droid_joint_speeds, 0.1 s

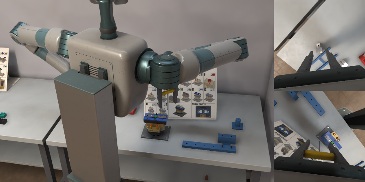R joints 85 18 -111 119 -106 73 -139, 440 -26 1029, 0 0 -100, -89 45 0, 79. L joints 64 85 -126 134 36 -52 -33, 230 437 914, 0 0 -100, 98 -21 0, 52. Torso joints 931. Base. Camera -837 -801 2019, 68 52 -52, 59 -81 -4

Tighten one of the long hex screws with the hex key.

[-0.05, -0.23, -0.08, -0.05, -0.04, -0.04, -0.61, 0.46, 0.00, 0.00, 0.00, 0.01, 0.00, -0.01, 0.01, 0.59, 0.000, 0.000, 0.000, 0.00]
